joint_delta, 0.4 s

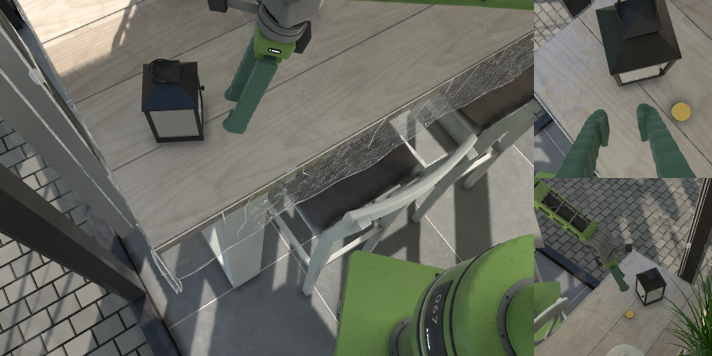R joints 29 26 97 16 47 -50, 646 -252 120, 27 7 -96, 20 -98 -2, 40. Torso joints 172. Camera 527 153 794, 5 -39 -92, -98 -22 4

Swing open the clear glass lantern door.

R546559458549470399500
